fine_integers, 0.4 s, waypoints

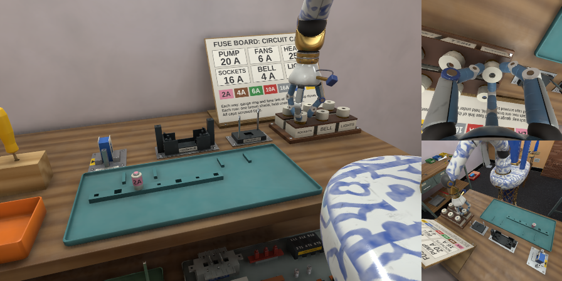R 591 -60 79, 0 1 -100, 25 97 1, 31, tips 0 -23 146, 22 12 146, -20 12 146. Base. Camera -110 384 371, 88 -20 -43, -24 -97 -4
59114,-5989,7873,-4011,-31119,-165,3126,0,-2304,14579,2170,1151,14604,-1998,1196,14602,0,0,0

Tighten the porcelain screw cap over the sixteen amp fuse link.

59059,-5820,7705,-17108,-26166,-94,1679,0,-512,13714,-302,-15,13300,199,-120,13304,4,-9,1
